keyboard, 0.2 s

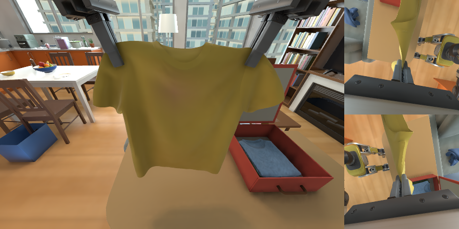R 160 51 271, -24 97 0, 1 0 100, 3. L -110 50 272, 24 97 0, 0 0 -100, 3. Base. Head 0 34. Camera 543, 0 56 83, 100 0 0

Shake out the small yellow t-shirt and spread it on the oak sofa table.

R> d3 r13 w30 i12 l2 z3 L> a3 r13 w31 i12 j2 x3
